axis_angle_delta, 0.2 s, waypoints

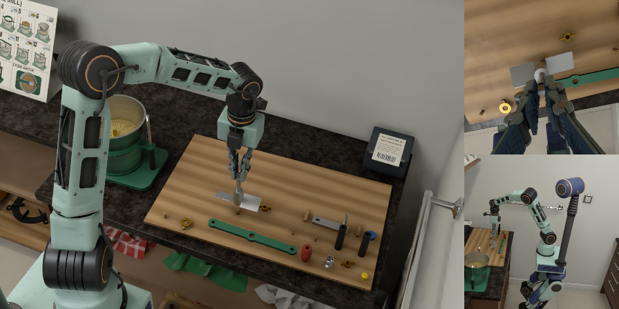R 471 -151 991, 0 0 -100, 4 -100 0, 9. Base. Camera -432 -477 2013, 66 25 -71, 38 -92 2

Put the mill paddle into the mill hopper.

position: 0.2 1.5 4.7; gripper: 0.0
base: 0.0 0.0 0.0
